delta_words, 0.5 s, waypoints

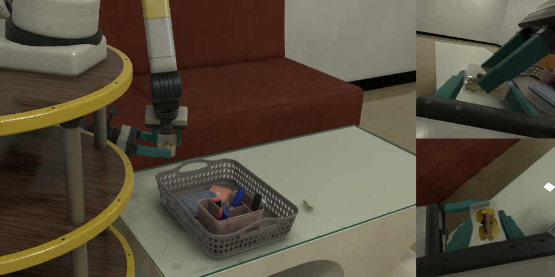R -89 620 1369, -1 82 57, 100 0 2, 54. L -87 642 1370, 99 14 2, 2 0 -100, 80. Camera 741, 2 41 91, 100 -5 0

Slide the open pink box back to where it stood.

R away 1 close 16 L right 0 tipaway 0 open 30
